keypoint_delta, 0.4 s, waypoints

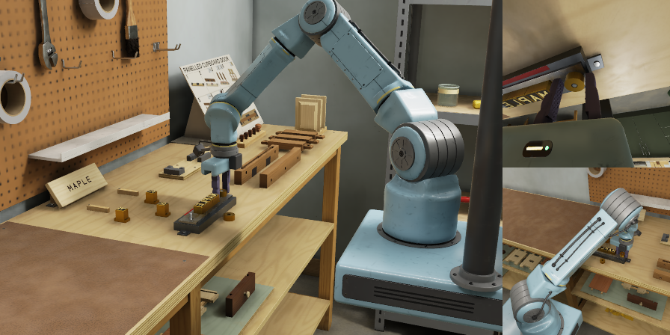R -61 512 1560, 1 100 0, 49 0 87, 35. Base. Camera 551, 0 28 96, 100 -1 0

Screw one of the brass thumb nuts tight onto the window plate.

R499500497509500519492500481 B500500500
